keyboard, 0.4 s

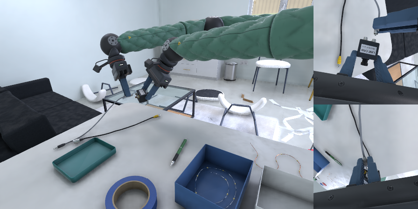R -131 251 675, 26 89 -38, -35 45 82, 9. L -56 257 693, -56 82 11, -40 -39 83, 39. Camera 364, -2 41 91, 100 5 0

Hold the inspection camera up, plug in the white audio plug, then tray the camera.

R> d5 r1 w1 x9 L> x10
